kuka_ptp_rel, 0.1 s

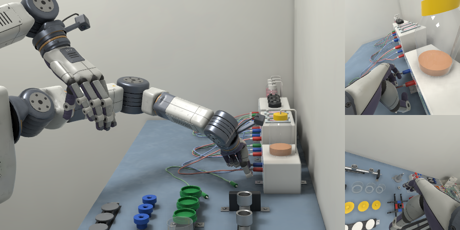R joints 124 8 -79 95 -92 101 -93, 445 77 345, 0 0 -100, 100 0 0, 96, tips 15 -12 123, 21 106 124, 4 106 125, -13 107 122, -28 104 102. L joints 38 86 -47 92 44 -95 140, 418 701 31, 26 26 -93, 60 -80 -6, 25, tips 16 -19 107, 17 -74 108, 6 -44 72, -10 -40 64, -21 -39 58. Torso joints 625. Base. Camera 1240 -638 614, -62 75 -25, 78 62 -5

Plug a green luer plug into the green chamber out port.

L: GRIP(30.0)
L: SET_ring({ring_x 0.1, ring_y 0.3, ring_z 1.3})
L: SET_little({little_x -0.3, little_y -0.1, little_z 1.4})
